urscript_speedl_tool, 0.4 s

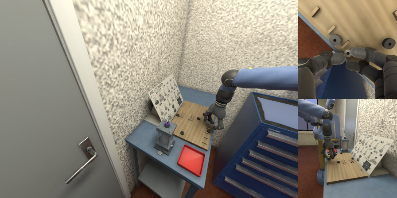R 432 574 522, 1 100 0, -21 0 98, 5, tips 0 -16 158, 15 16 160, -15 8 159. Base. Camera 618, 0 56 83, 100 1 0

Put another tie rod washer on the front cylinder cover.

speedl(in_tool([0.161, -0.033, -0.138, 0.01, -0.01, -0.89]), a=5)
rq_move(255)
set_thumb([0.000, 0.000, 0.000])
set_index([0.000, 0.000, 0.000])
set_middle([0.000, 0.000, 0.000])
set_base([0.000, 0.000, 0.000])
